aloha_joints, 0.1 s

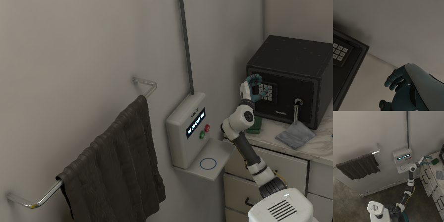R joints 66 40 78 -44 -67 -38, 471 -687 1265, -37 -93 -1, 90 -36 24, 30, tips 15 24 124, 21 69 125, 4 69 125, -12 70 122, -27 72 109. Torso joints 233. Camera -187 652 2286, 54 -60 -60, -80 -58 -13
[1.157, 0.706, 1.359, -0.768, -1.163, -0.663, 0.31, 0.015, 0.024, 0.124, 0.021, 0.069, 0.125, 0.004, 0.069, 0.125, -0.012, 0.070, 0.122, -0.027, 0.072, 0.109, 0.233]

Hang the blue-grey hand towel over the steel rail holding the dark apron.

[1.180, 0.706, 1.294, -0.779, -1.233, -0.508, 0.31, 0.015, 0.024, 0.124, 0.021, 0.070, 0.126, 0.004, 0.069, 0.125, -0.012, 0.070, 0.122, -0.027, 0.072, 0.109, 0.233]
